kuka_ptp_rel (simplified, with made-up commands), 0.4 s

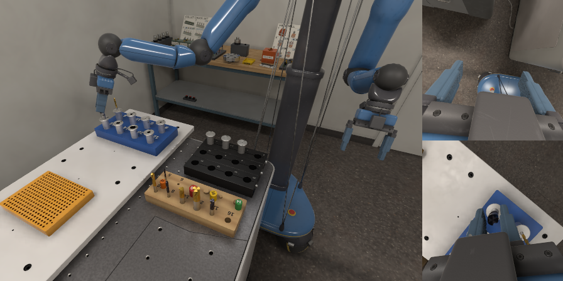R joints 41 37 70 0 -84 0, 568 -638 1049, 29 -25 -92, -65 -76 0, 26. L joints 6 -20 135 2 -93 -6, 377 240 1013, 37 0 -93, 1 -100 0, 94. Torso joints 808. Base. Camera 1068 40 1449, -73 -33 -60, -42 91 1

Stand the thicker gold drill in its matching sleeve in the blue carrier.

R: PTP_REL {A1 0.00, A2 0.22, A3 1.86, A4 0.00, A5 -2.05, A6 0.00}
R: GRIP(25.8)
L: PTP_REL {A1 0.11, A2 -0.06, A3 0.02, A4 0.06, A5 0.05, A6 -0.09}
